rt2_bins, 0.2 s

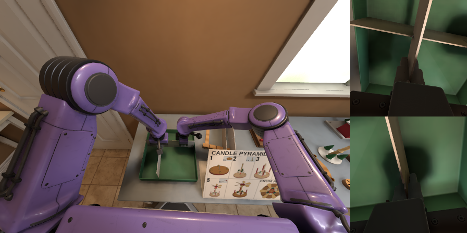R 474 -28 49, 0 0 -100, 100 2 0, 6. L 421 103 105, -1 0 -100, 3 -100 0, 6. Base. Camera 127 4 744, 64 3 -77, 5 -100 0

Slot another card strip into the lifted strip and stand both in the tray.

0 128 128 128 128 128 128 255 128 128 116 128 128 128 255 128 128 128
